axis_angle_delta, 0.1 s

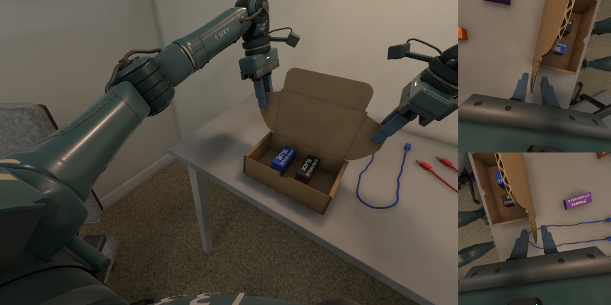R 564 -84 162, 6 30 -95, 99 -16 1, 26. L 607 183 156, -6 -30 -95, -98 18 0, 26. Base. Camera 104 38 414, 67 34 -65, 46 -89 0

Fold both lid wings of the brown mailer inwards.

right position: 0.0 0.0 0.0; rotation: -0.45 0.89 0.00 0.5; gripper: 0.0
left position: 0.0 0.0 0.0; rotation: -0.63 -0.32 -0.71 0.7; gripper: 0.0
base: 0.0 0.0 0.0
